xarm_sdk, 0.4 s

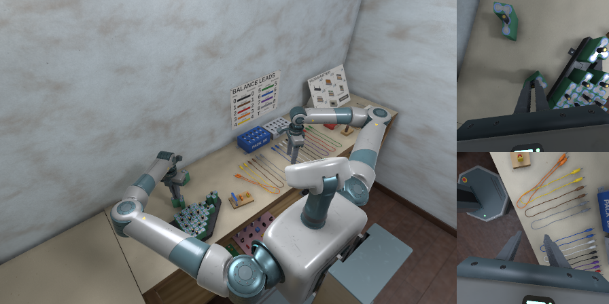R 451 -396 188, 0 0 -100, 87 -50 0, 60. L 695 178 84, 1 0 -100, -81 -59 -1, 11. Base. Camera -139 413 1093, 61 -43 -66, -60 -80 -5
right.set_servo_cartesian([450.5, -395.6, 188.1, 179.9, 0.0, 59.9])
right.set_gripper_position(398)
left.set_servo_cartesian([694.6, 177.5, 84.1, -179.6, -0.1, -54.0])
left.set_gripper_position(73)
base.move(0.0, 0.0, 0.0)

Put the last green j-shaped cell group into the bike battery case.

right.set_servo_cartesian([451.4, -395.5, 187.6, 179.9, 0.1, 59.9])
left.set_servo_cartesian([694.1, 176.6, 104.9, -179.7, -0.1, -54.0])
left.set_gripper_position(0)
base.move(0.0, -0.1, 0.0)
